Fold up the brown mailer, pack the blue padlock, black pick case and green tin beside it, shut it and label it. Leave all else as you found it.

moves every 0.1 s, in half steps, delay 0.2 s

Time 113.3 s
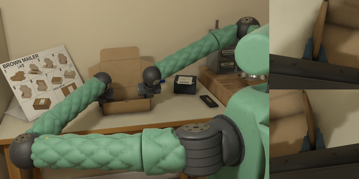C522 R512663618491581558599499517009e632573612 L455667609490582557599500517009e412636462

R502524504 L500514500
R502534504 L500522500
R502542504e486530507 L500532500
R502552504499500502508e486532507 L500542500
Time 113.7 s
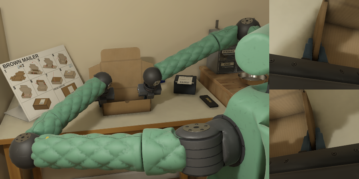C522 R512665618490581558598500517009e632575613 L455667609490582557598500517009e412636463

R502556504 L499548502
R502554504 L499548504
R503542507 L499542504
R501520510 L499524504
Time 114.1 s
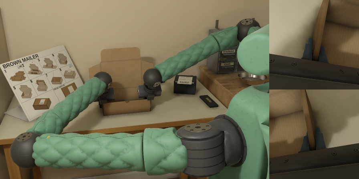C522 R512668617490584554598501517010e632577614 L455668608490584553598501517010e412637464

R501502510 L499504504
R501498510 L499500504
R502500508
hold
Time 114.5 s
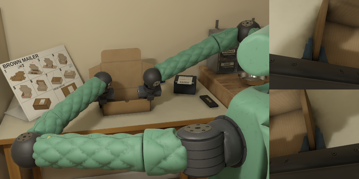C522 R512667618490583555598501518010e632577614 L455667608490583555598500518010e412637463

R503502502
R503504502506500502512 L502506501508502503512
hold
hold
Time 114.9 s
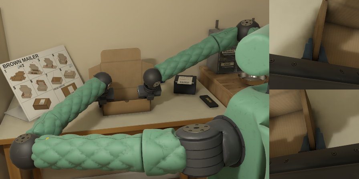C522 R512667618489582556598501518010e632576614 L455667608490582556598500518009e412637463

hold
R504498501503500499504 L501500498506502502504
R506456492500500500500e504480493 L503460488503500499500e501486496
R508408481496498499504e519456486 L508410474498498499504e499466497
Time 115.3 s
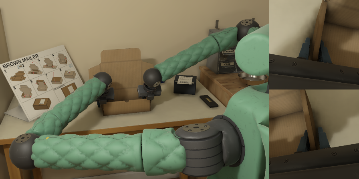C522 R512666618490582557598500517026e632576614 L455667609489582557598501517025e412637463

R514380461491498499500e524450485 L515378455493498500500e496454499
R525390452482498498511e529462488 L514386439485498497511e496454495
R558436481468500493500 L491432415477486492500
R592486520458500491509 L467480394469472489510
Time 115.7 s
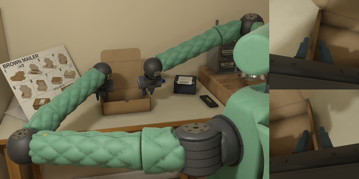C522 R514645611490586550598501519041e639564610 L456646600490585551598500519040e411627460

R604504550455502492500e607556527 L451502393466466490500
R597500564459506492500e590548519 L436506400471468490506
R567486580474510495500e554534512 L417516426481474492500
R539478600489516498500e523524508 L396526450491478496505
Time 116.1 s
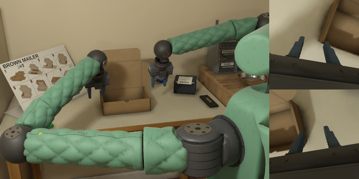C522 R532643618495597525598501518050e662571614 L448644581488594531593500537056e409623448

R518482615498520499500e498518506 L387532471496482499500
R510490622500522500500e481516507 L387532478500484500505
R505498619500524500500 L392528482500484500500
R503502619502526501500 L392526479499484502505
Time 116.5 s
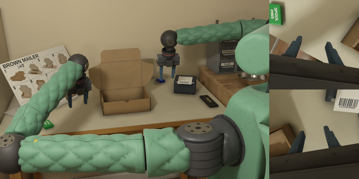C522 R539639643499599517600501503050e665574615 L422651570486596523585499553066e408624436

R498506619502526501500e447526511 L392528479501486503500
R497506620503526499503e436524510 L396526479502486501500e500504486
R495508617503530499500e427526509 L435516486
R497514610503536499509e420534509
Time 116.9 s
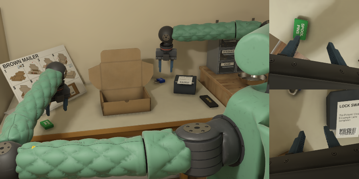C522 R539640670502599516599501484050e658578616 L398657566484596521579499562071e409625430

R498528594502546501500e418538508 L503496499
R495538569502554501508e419538506 L504494501499498502500
R494544549503558499500e420540505
R494546542503562499507e421546503
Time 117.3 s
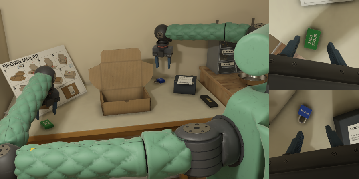C522 R538645688507599515590500457066e645583618 L395658566483596521578500563071e409625429

R495548537500560500500e421548500
R495540533500554500500
R498524521502532501500
R501508506502512501500
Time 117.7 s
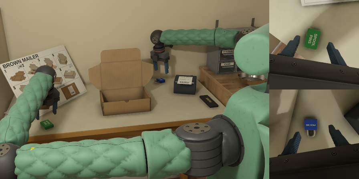C522 R537655698513599510563500422074e632590618 L395658566483596521577500563071e409625429

hold
hold
hold
R503498499
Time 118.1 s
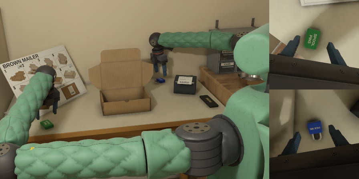C522 R536658699514599509555500416074e631591618 L396658566483596521577500563071e409625429

hold
L504496501
hold
hold
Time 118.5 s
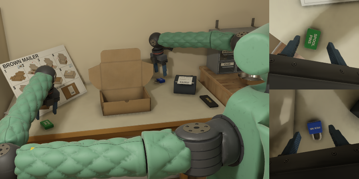C522 R536658700514599509555500416074e631591618 L396658566483596521577500563071e409625429

hold
R506526499500504500497
R507550500501506498500
R507552500
R503532499500502500491
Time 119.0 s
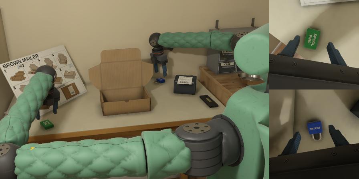C522 R537664700515599509553500415071e631594619 L396658566483596521577500563071e409625429

R504520498
R504510498e475518498
hold
hold
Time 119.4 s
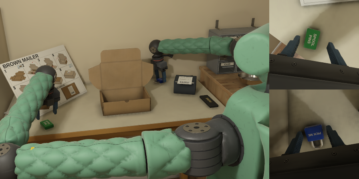C522 R537670700515598509552500415062e631597619 L396658566483596521577500563071e409625429

hold
R501498498500500500476
hold
hold
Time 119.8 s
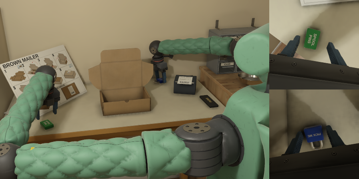C522 R537670700515598509552500415058e631597619 L396658566483596521577500563071e409625429

hold
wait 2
R503496499502500501492
hold
hold
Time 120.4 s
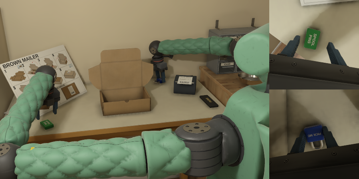C522 R537670700515598509552500415044e631597619 L396658566483596521577500563071e409625429

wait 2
R504496498
hold
R504494498
hold
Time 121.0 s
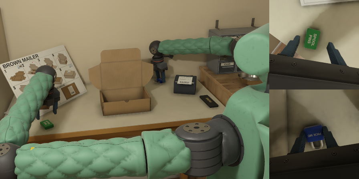C522 R537670700515598510552501415044e631597619 L396658566483596521577500563071e409625429

hold
hold
R504450493500490500500
R505404484500478500500e497466493
R509396472500462500500e512458493
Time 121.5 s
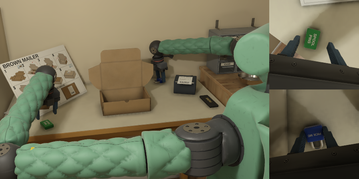C522 R537669699515598510553500415044e632595619 L396658566483596521577500563071e409625429

R510424463500450500500e521472497
R508448462500444500500e527484499
R509454461497442501500e529486500
R509456446497442501500e534484499
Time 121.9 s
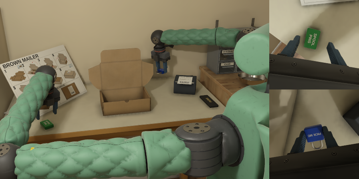C522 R538650693511598514577501436044e642585618 L396658566483596521577500563071e409625429

R509458429500444500500
R507468406500456500500
R506482389500468500500e535490497
R506490379500472500500e532488495
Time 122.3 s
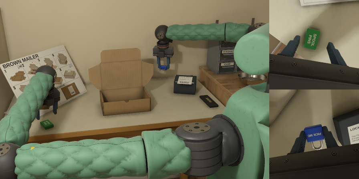C522 R540641680504598517596501473044e655579617 L396658566483596521577500563071e409625429

R506490379498474499500e527490496
R505492381497476501500e519490496
R504494378497476501500
R500502380498478499500
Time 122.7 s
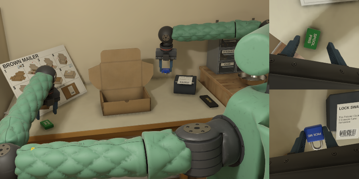C522 R540639655501598518600500495044e664575615 L396658566483596521577500563071e409625430

R492508382498480499500e490500501
R478516385497480501500e472502503
R463516396497484501500e452502504
R431510426500490500500e416502504
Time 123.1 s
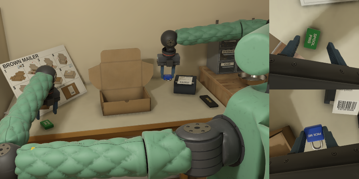C522 R537641626497598518599500514044e665573614 L396658566483596521577500563071e409625430

R401500458e386502502
R388494477e375504497
R386494484e374508491
R398512490e386520492
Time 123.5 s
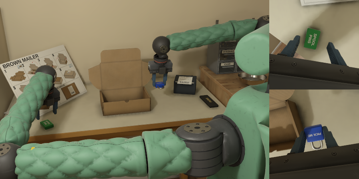C522 R518643615497598517598500518044e645572614 L395658566483596521577500563071e409625430

R420528495e405530495
R455520499e439526498
R487504501e471518500
Re487512501
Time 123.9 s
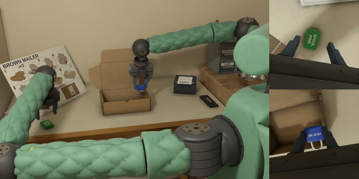C522 R500647613497598517598500518044e628574612 L396658566483596521577500563071e409625430

hold
R503502499
R501530503
R501560506
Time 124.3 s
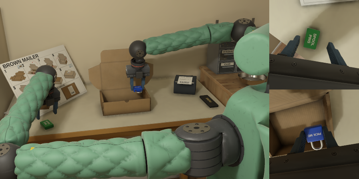C522 R500647614496598518598500518044e627575613 L396658566483596521577500563071e409625430

R501574506e479546510
R501570506499498502500e480542508
R501554503
R503540502500500500500
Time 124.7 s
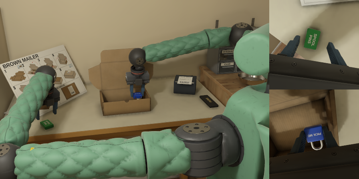C522 R499662615496598517598500519044e626582615 L396658566483596521577500563071e409625430

R503522499
R503512499500500500510
R502504501500500500509
hold
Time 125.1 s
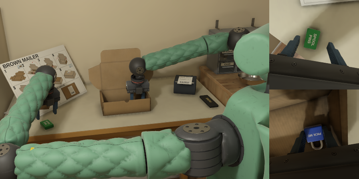C522 R499669615496598517598500519044e625585615 L396658566483596521577500563071e409625430

hold
hold
R502496497
hold
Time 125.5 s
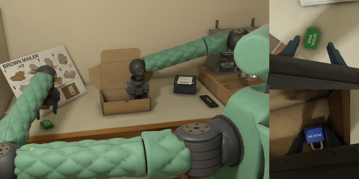C522 R499670616497599517598500519053e625586616 L396658566483596521577500563071e409625430

hold
hold
R503452499e494484494 L498524499500502500497
R503406499e498464489 L497548498500504500500
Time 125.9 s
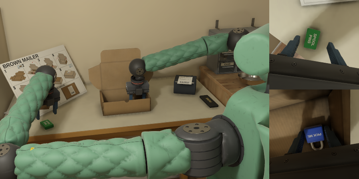C522 R499670615497598517598500519053e625586615 L396658566483596521577500563071e409625430

R503386499e499458487 L498546496
R511400498502500501500e505462489 L501530498502502501491
R549428491512500503500 L503520499
R590464483524500504497 L503512499500500500476
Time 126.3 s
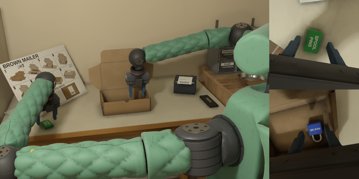C522 R499652616496598517598500519053e628575613 L395667566483596521579500562060e409627428

R609480481530498505497
R609482481527498506510e585466494
R609490488521498504504e585478494
R611500499515500503509e592494499 L500498500500500500493
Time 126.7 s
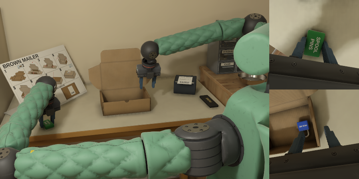C522 R521643612492593536598501520050e648566612 L395670566483596521579500562041e409628428

R611514513507500500500e594512502 L502496501500500500504
R609520520503500499510e599522503 L503496499
R607524523e598530500
R607522523498500499505e599532496
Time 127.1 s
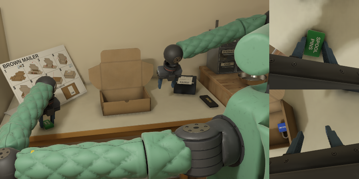C522 R542645613490590543598501521064e671566611 L395670566484596521579500562041e409628428

R610522522e602534491
R610522522500500500505e605536486
R607522523e606540481
R610522522500500500505e606544474
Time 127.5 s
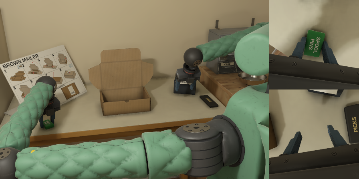C522 R568651618490590543598501521074e696573607 L395670566484596521579500562041e409628428

R607522523e602544469
R603522522e597544466
R564512511
R522504503499498497500
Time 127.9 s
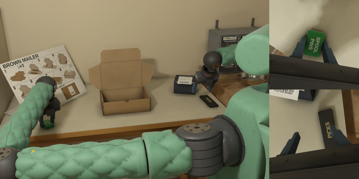C522 R591657623490590543598501521079e720582599 L395670566484596521579500562041e409628428

hold
R500498500500500500500
hold
L506488499
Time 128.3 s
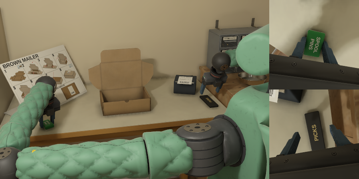C522 R593657624490590543597500522079e723583598 L395670566484596521579500562041e409628428

L516450501500502500500
L533410505500504500500
L569414512500508500500
L603444518500514500500e498490539
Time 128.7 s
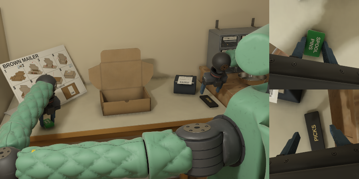C522 R594657624490590543598500522079e723583598 L398660567484596522580500560041e409626429

L620460522500516500500e498492539
L619462519500516500500e499496545
L619464519500514500500e500496555
L617464522500514500500e501494560
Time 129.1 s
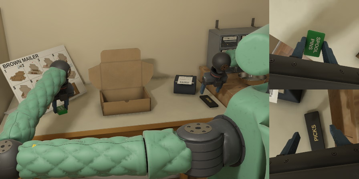C522 R594657624490590543598501522079e723583598 L422650570486596523586500551041e409624436

L619464531500516500500e502496573
L614470542498518499500e505496587
L596482566498520499500e509502602
L581486587500522500500e517500619
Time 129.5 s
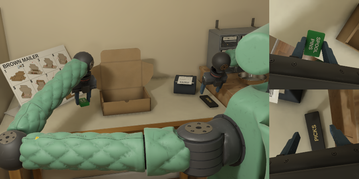C522 R594657624490590543598500522079e723583598 L443645576488596524590500543041e409622450

L572492601500522500500
L568498600503522499500
L559514592503520499500
L546528576502514501500
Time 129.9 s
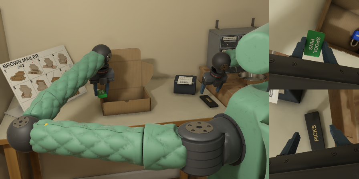C522 R594657624490590543598501522079e723583598 L461643595493597525596500527041e414623474

L525522545502508501500
hold
L499498497
hold
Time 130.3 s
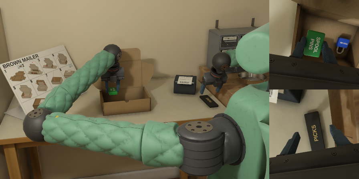C522 R594658624490590543598501522079e723583598 L469648609495596526598501518041e417625484

L499498497
hold
L498496496
L498496496
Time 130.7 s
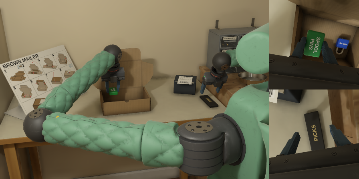C522 R594657624490590543598501522079e723583598 L469648609495596527598500518041e417625484

hold
hold
L499528497e503510507
L498560499498500499500e499524497
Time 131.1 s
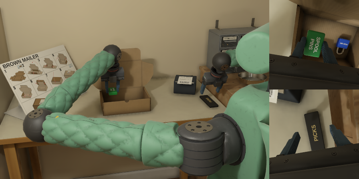C522 R594657624490590543598501522079e723583598 L469648608495596527598500518041e417625484

L498572499
L500566500
L500556500
L500536500
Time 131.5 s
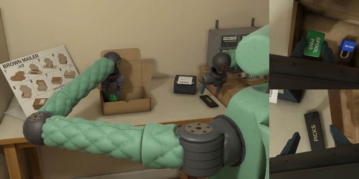C522 R594657624490590543598501522079e723583598 L468662609495597526598500518041e417631483

L500522500
L500514500500500500510
L501504498500500500509
L501500498
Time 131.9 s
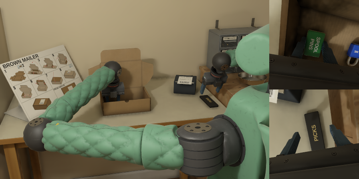C522 R594657624490590543598501522079e723583598 L468669609495597526598500518045e417634482

hold
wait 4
L502496497
hold
L501496498
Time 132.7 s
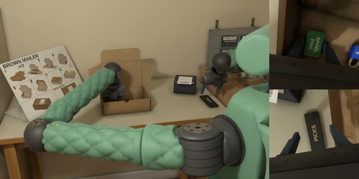C522 R594657624490590543598501522079e723583598 L468669609495597526598500518050e417634482

hold
hold
R499524494500502500497 L501452498
R500550493500502500490 L501408498e504462519
R502548494 L501390498e504454519
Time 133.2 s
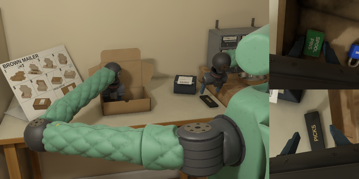C522 R593661623490590543598501521069e723584599 L468662609495596526598500519050e417632483

R502532497 L494396494500502500500e502462511
R501520498 L459424475503512499500e490478475
R499510497500500500474 L419450459506524499500e478492432
R498504496 L397464446508528498500
